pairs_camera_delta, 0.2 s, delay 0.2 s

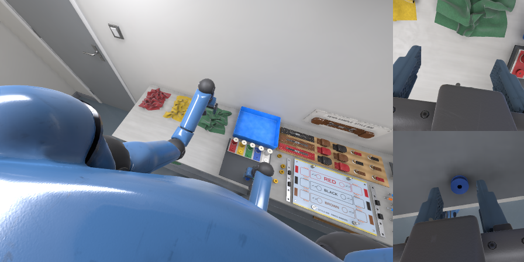R 332 294 846, 1 47 88, 93 31 -17, 46. L 63 -134 827, 7 30 95, 93 32 -17, 94. Base. Camera 1752, 0 -47 -88

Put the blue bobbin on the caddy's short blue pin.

R: position x=+2 y=+13 z=+22 | L: position x=+0 y=+0 z=+0 | base forward=+0 left=+0 turn_left=+0.0
